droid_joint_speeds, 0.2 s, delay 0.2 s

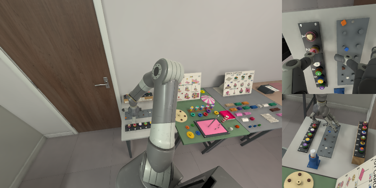R joints 47 33 36 123 -47 39 37, 487 -122 55, 1 -1 -100, 85 -53 1, 29, tips 0 -28 158, 30 124 157, 0 25 160, -30 125 157. Torso joints 747. Camera 11 111 825, 63 -41 -66, -54 -84 0

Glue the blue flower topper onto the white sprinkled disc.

[0.10, 0.13, 0.11, -0.15, -0.12, 0.14, -0.75, 0.80, 0.000, 0.000, 0.000, 0.000, 0.000, 0.000, 0.000, 0.000, 0.000, 0.000, 0.000, 0.000, 0.000]
